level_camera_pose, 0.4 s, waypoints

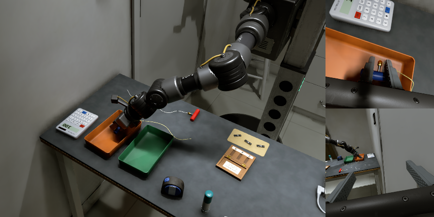R 211 593 1677, -67 7 -74, -74 -13 66, 110. L -137 887 875, -55 78 30, 47 -1 88, 22. Camera 909, 4 67 74, 100 -6 0
R553648669433507426426487566110 L466722469445578530547499588022

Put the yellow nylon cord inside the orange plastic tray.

L468709469445579528545500589022
